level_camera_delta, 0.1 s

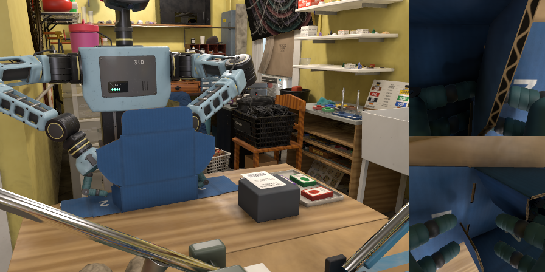R -248 376 901, 59 81 -4, 72 -50 48, 39, tips 19 -28 112, 19 27 112, -19 28 112, -19 -28 112. L -56 420 966, 0 100 0, 92 0 38, 0, tips 19 7 105, 19 -6 105, -19 -6 105, -19 6 105. Base. Camera 1290, 0 24 97, 100 1 0

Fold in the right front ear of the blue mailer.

R522506531523500509501t500500500i500501500m500501500r500499500 L500510499501500500500t500488491i500518484m500518484r500482484 B500500500
